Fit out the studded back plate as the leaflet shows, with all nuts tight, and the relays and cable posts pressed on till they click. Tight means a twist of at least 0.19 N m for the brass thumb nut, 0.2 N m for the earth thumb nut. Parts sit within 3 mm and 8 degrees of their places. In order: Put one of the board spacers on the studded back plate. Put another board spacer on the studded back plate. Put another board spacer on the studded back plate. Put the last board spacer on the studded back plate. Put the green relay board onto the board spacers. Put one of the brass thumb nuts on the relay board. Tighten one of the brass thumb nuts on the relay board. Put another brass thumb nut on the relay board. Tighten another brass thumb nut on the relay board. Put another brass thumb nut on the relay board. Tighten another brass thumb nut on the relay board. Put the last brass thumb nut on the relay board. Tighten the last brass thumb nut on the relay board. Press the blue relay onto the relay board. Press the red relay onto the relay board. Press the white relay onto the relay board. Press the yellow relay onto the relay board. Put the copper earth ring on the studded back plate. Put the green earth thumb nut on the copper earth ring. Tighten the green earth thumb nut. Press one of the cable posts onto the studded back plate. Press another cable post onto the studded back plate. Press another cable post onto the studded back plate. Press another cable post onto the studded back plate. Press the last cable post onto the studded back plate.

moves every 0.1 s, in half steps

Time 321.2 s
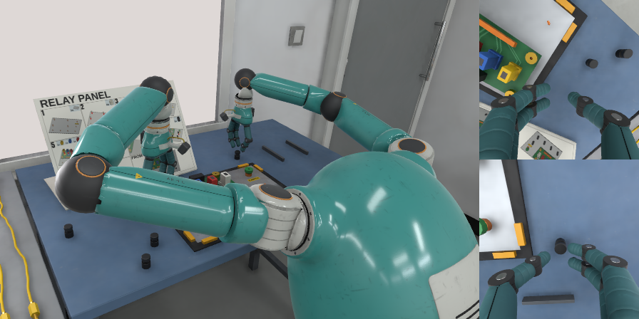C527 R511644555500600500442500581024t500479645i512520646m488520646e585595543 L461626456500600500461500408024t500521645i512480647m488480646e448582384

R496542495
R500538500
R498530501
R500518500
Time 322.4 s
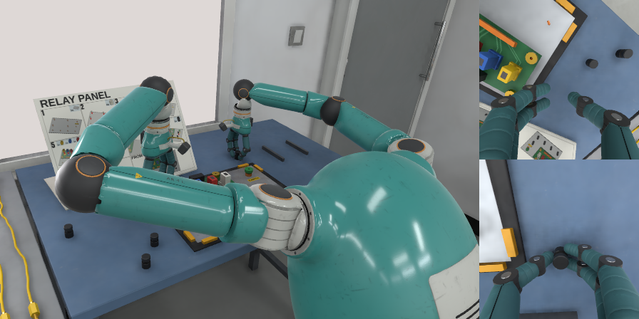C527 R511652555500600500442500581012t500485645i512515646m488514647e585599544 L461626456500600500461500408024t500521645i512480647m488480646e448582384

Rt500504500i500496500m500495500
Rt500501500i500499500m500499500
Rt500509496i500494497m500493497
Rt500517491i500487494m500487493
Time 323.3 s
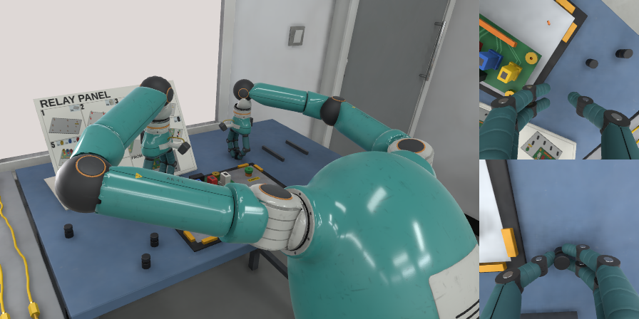C527 R511652555500600500442500581007t500488644i512512646m488511646e585599544 L461626456500600500461500408024t500521645i512480647m488480646e448582384

R503468500
R519452496
R540448493
R564460489
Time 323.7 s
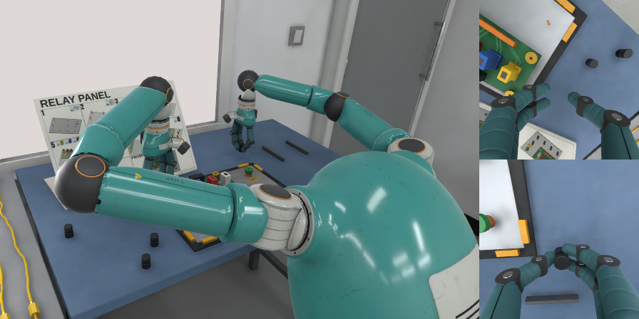C527 R514644555500600500442500581007t500488644i512512646m488511646e589595545 L461626456500600500461500408024t500521645i512480647m488480646e448582384

R585476486
R589488485499498498500
R579496485e581492514
R559500488
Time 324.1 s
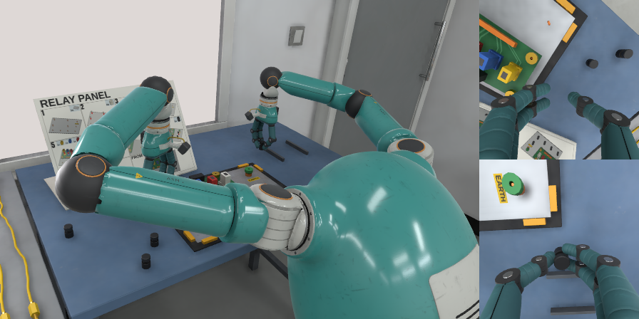C527 R531639552500600500441500581007t500488644i512512646m488511646e608593549 L461626456500600500461500408024t500521645i512480647m488480646e448582384

R540498493
R520498497
hold
R500502500
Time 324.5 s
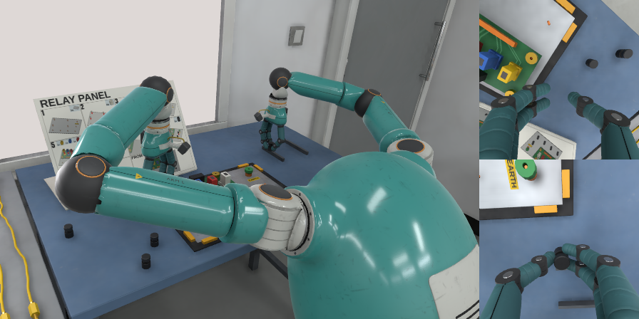C527 R539638550500600500441500581007t500488644i512512646m488511646e613593550 L461626456500600500461500408024t500521645i512480647m488480646e448582384

hold
hold
hold
B498502500
B493507500
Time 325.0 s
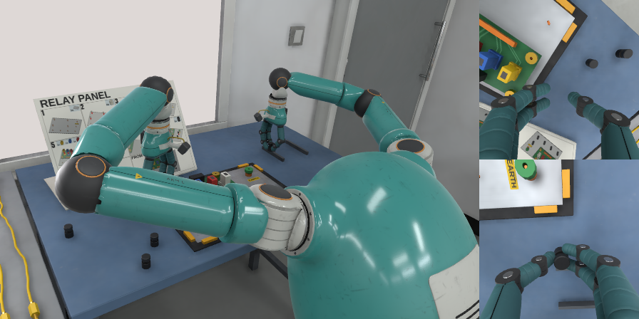C527 R539639550500600500441501581007t500488644i512512646m488511646e613593550 L461626456500600499461500408024t500521645i512480647m488480646e447582383

B486514500
B478521500
B472526500
B468530500
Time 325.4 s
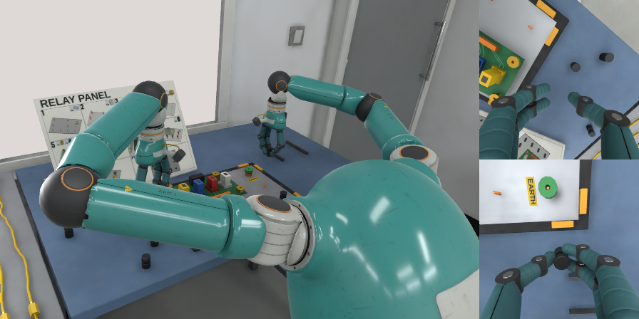C527 R537639541500600499441501581007t500488644i512512646m488511646e611593538 L459626446500600499461499408024t500521645i512480647m488480646e446583372

B466532500
B466532500
B468530500
B472527500
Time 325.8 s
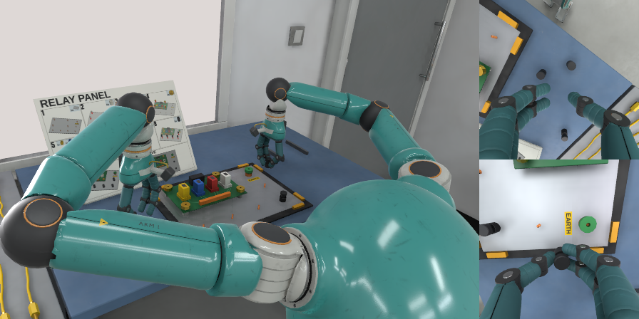C527 R535638520500600500441500581007t500488644i512512646m488511646e609593517 L457626425500600500461500408024t500521645i512480647m488480646e443582351

B477523500
B483517500
B490509500
hold
